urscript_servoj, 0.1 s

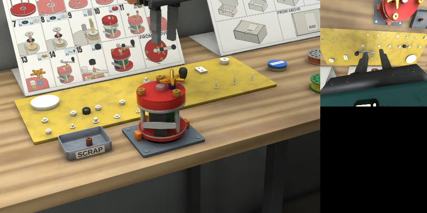R joints -16 5 96 3 77 18, 688 192 158, 1 6 -100, 4 100 6, 32. Base. Camera -62 898 515, 66 -60 -45, -69 -73 -3
servoj([-0.2789, 0.0942, 1.6741, 0.0531, 1.3479, 0.3099])
rq_move(180)
set_base([0.000, 0.000, 0.0000])

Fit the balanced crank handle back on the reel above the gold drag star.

servoj([-0.2203, 0.1377, 1.6592, 0.0755, 1.3157, -0.3677])
set_base([0.000, 0.000, 0.0004])
